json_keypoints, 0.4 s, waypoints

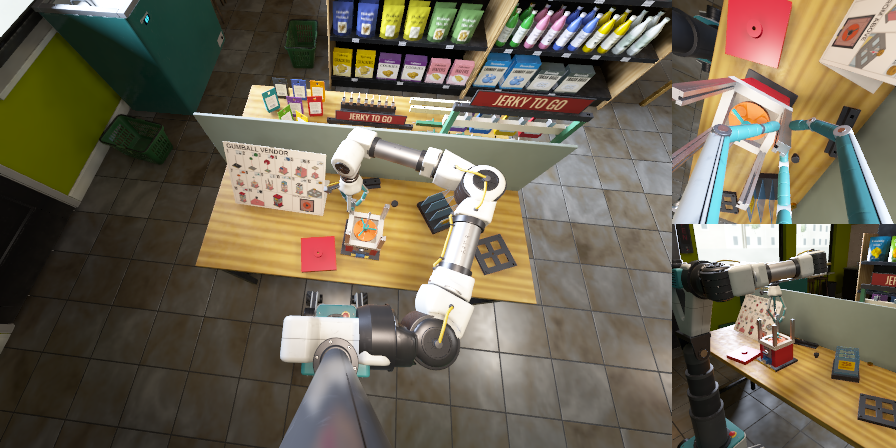R 492 -55 221, -4 -12 -99, 99 -17 -2, 16, tips 0 -14 198, 13 8 199, -13 7 199. Base. Camera 59 -4 1125, 36 1 -93, 3 -100 0
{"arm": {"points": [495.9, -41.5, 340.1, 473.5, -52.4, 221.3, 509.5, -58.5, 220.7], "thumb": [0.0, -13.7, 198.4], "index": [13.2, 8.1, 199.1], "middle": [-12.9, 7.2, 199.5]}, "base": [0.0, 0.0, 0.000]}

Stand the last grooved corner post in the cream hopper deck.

{"arm": {"points": [495.9, -41.5, 340.0, 469.4, -51.7, 221.3, 513.8, -59.2, 220.5], "thumb": [0.0, -18.3, 198.5], "index": [17.4, 10.7, 199.3], "middle": [-17.4, 10.3, 199.7]}}
